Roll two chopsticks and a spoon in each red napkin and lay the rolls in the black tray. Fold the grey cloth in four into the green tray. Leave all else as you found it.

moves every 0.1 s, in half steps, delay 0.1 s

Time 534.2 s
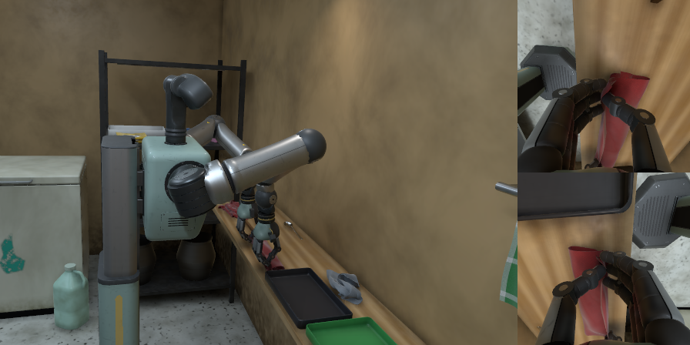C514 R519668612508600503405509470000t500494643i523504645m500511647r477504645e539555554 L501669665508600503595492531000t500506643i523495645m500489646r477495645e456567716

hold
hold
hold
hold
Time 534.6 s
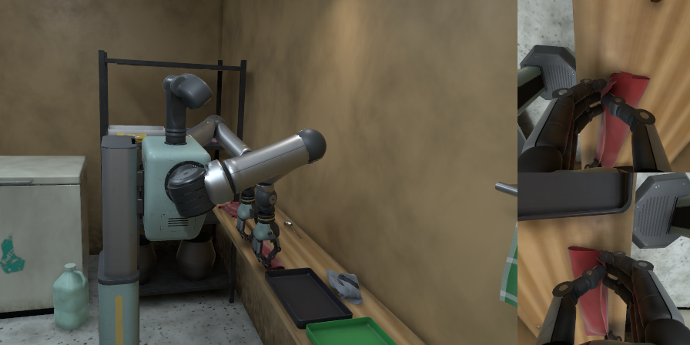C514 R519668612508600503405509470000t500494643i523504645m500511647r477504645e539555554 L501669665508600503595492531000t500506643i523495645m500489646r477495645e456567716

L498500499501500498500
L496500498
R499502497499500502500 L493502497499500502500
R499504497498500504500 L491502496498500504500
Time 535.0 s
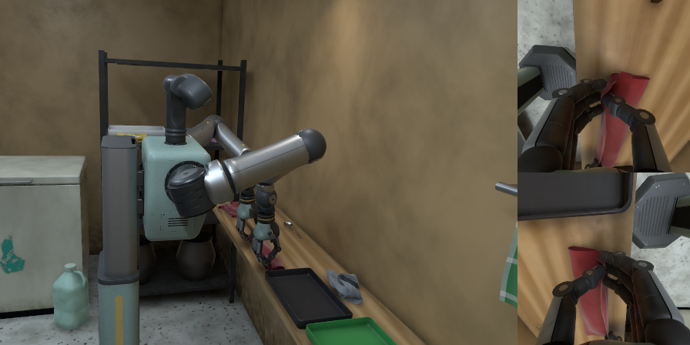C514 R519668612508600503405508470000t500494643i523504645m500511647r477504645e539555554 L500669664508600502595492531000t500506643i523495645m500489646r477495645e456567716

R499504497497500505500 L489502495498500504500
R496504498497500505500 L487502494499500506500
R496504498500500504500 L487504494499500506500
R497504496500500504500 L491504496
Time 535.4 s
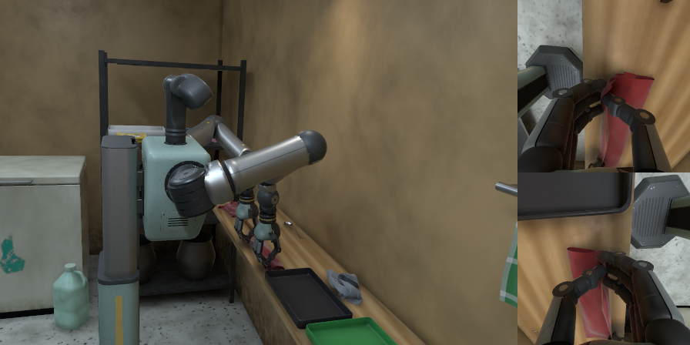C514 R518668612505600501405505469000t500494643i523504645m500511647r477504645e540556554 L498669664504600502595495531000t500506643i523495645m500489646r477495645e456567716

R497504496t500501500i500502501m500495498r500502501 L493502497499500502500t500499500i500499501m500504499r500499500
R496502498499500502500t500495501i500506501m500499499r500506501 L493502497499500502500t500505502i500495502m500500499r500495501
R496502498499500502500t500492502i500508502m500501500r500508502 L495502497499500502500t500507502i500494502m500499500r500493501
R497502496499500502500t500493502i500505501m500501499r500505501 L495502497t500508502m500498500r500494501
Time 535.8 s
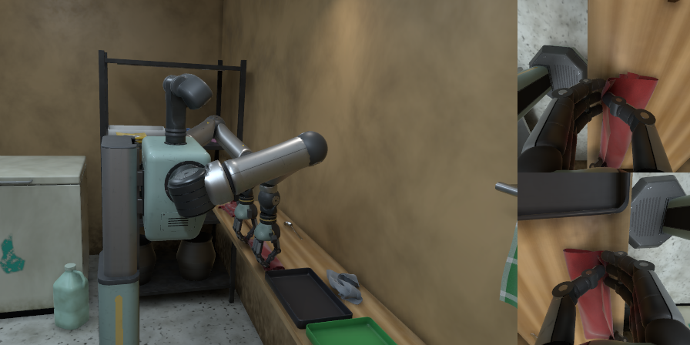C514 R518669612502600501405502469001t500491644i523508646m500510647r477509646e540557554 L497669663503600501595497531002t500509644i523491646m500490646r477491646e456567716

R495502496499500502500t500493502i500506501m500504500r500505501 L495502496499500502500t500507501i500495501m500496501r500495501
R495502497t500496501i500503500m500503500r500503500 L495502496t500504500i500497500m500498500
R495502497499500502500t500495500i500505500m500505500r500505500 L495502497t500504500i500495500m500496500r500496500
R493502497t500498500i500502500m500502500r500502500 L495502497501500503500t500502500i500497500m500498500r500498500
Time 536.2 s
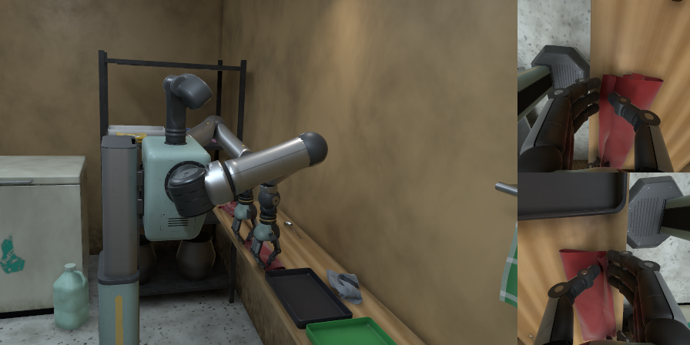C514 R517669612501600500405501469010t500485645i523513647m500513647r477513647e540557554 L496670663502600500595498531011t500515645i523487647m500487646r477487647e456567716

R493502497t500496500i500504500m500504500r500504500 L495502497t500504500i500496500m500496500r500496500
R489502495i500503500r500503500 L494500495499500502500i500497500m500497500
R482500491 L487500494498500504500e498492499
R476500491 L483500494497500505500
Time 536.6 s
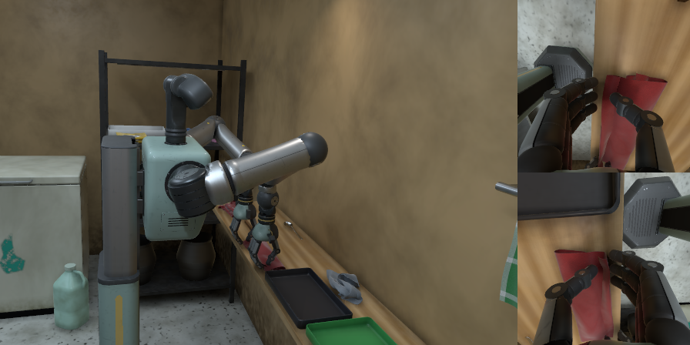C514 R515669611500600500405500470018t500481645i523517647m500517647r477517647e540557554 L495670663500600500595500531018t500519645i523483647m500483646r477483647e456567716

R476502491 L486502493498500508500
R482494491 L489494495498500508500
R493476492501500503500 L496476503497500505500
R503458495500500504500 L501458507498500504500
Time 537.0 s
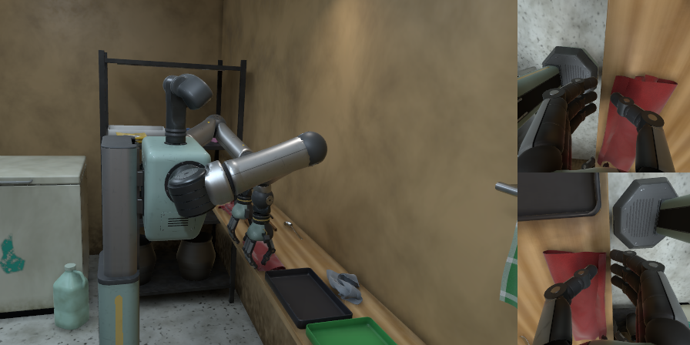C514 R511667609500600500405500470019t500481645i523518647m500518647r477518647e540556553 L492667662494600498595506531019t500519645i523482647m500482646r477482647e455565716

R503448493497500505500 L501448507500500504500
R503452495 L502454505
R502474496499500502500 L501476503499500502500
L500496500
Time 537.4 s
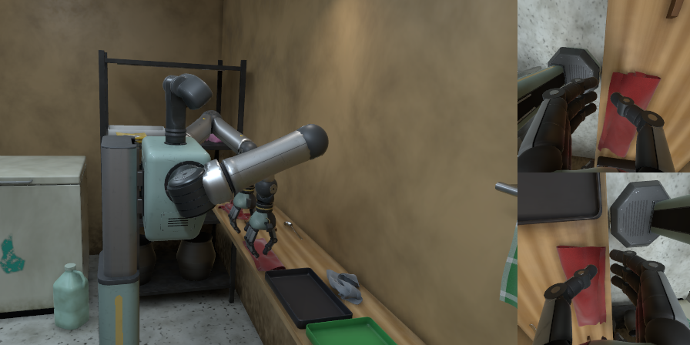C514 R512657609497600499405497470019t500481645i523518647m500518647r477518647e540551549 L493658664492600497595508531019t500519645i523482647m500482646r477482647e452562716

hold
hold
hold
hold
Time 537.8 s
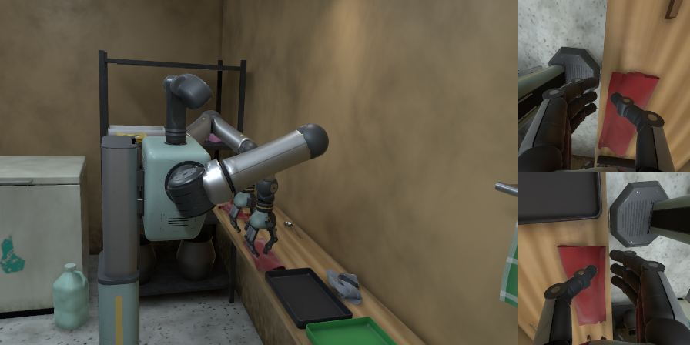C514 R512657609497600499405497470019t500481645i523518647m500518647r477518647e540551548 L493658664492600497595509531019t500519645i523482647m500482646r477482647e452562716

hold
hold
R504500497500492500500t500499500i500501500m500501500r500501500e496490498 L502500501500508500500t500501500i500499500m500499500r500499500
R506498496500484500500 L505498503501516498500t500502500i500498500m500498500r500498500
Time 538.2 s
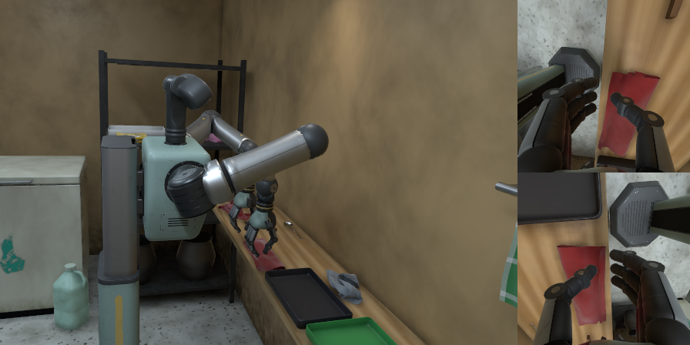C514 R512657609497600499405497469019t500481645i523518647m500518647r477518647e540551549 L493658664492600497595509530020t500519645i523482647m500482646r477482647e452562716

R508496497502480501500t500498500i500502500m500502500r500502500 L506496505500520496500
R510496498503476499500i500501500m500501500r500501500 L506494505500522496500m500498500r500498500
R512496497501474498500t500498500i500502500m500502500r500502500 L507494508499526497500t500502500i500499500e495490497
R515494496501472498500i500501500m500501500r500501500 L509494509499530497500i500498500m500498500r500498500
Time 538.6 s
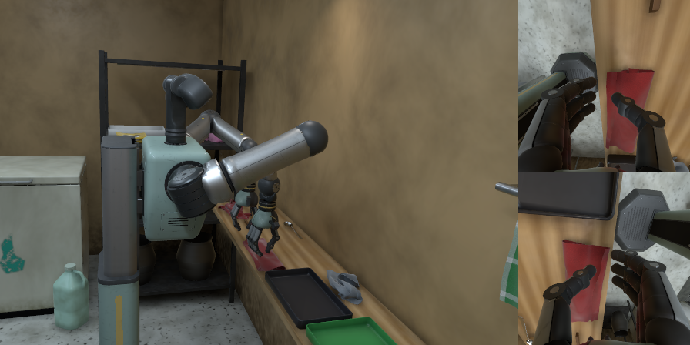C514 R514656609497600499412497453022t500479645i523519647m500519647r477519647e539549547 L495657665494600498599507515023t500521645i523480647m500480646r477480647e451562716

R515494496503470499500t500498500i500502500m500502500r500502500 L511494510500530496500t500502500
R514494498503468499500i500501500m500501500r500501500 L509494509500530496500
R514494498501468498500t500498500i500502500m500502500r500502500 L509494509500530496500t500502500i500499500m500499500r500499500
R514494498501470498500t500499500i500501500m500501500r500501500 L509494509502530496500i500498500m500498500r500498500
